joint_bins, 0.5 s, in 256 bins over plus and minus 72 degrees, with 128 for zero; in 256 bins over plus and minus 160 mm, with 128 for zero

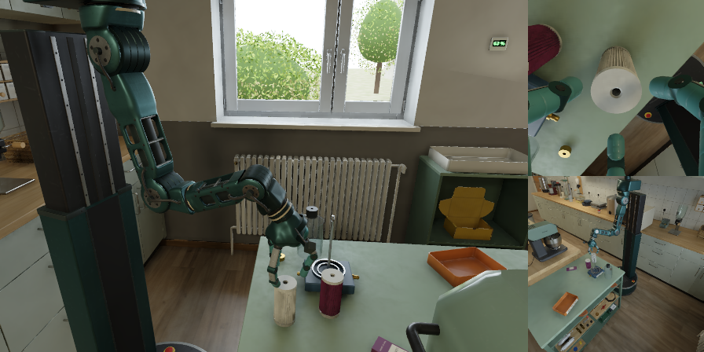R joints 1 8 104 14 -74 159, 483 22 146, 0 0 -100, -93 -36 0, 70, tips 0 -43 152, 37 22 152, -38 22 152. Torso joints 812. Base. Camera 680 -601 640, -35 87 -35, 93 38 0

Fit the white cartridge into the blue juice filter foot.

128 127 115 130 142 124 121 128 128 128 128 128 128 128 128 128 128 128 128 128
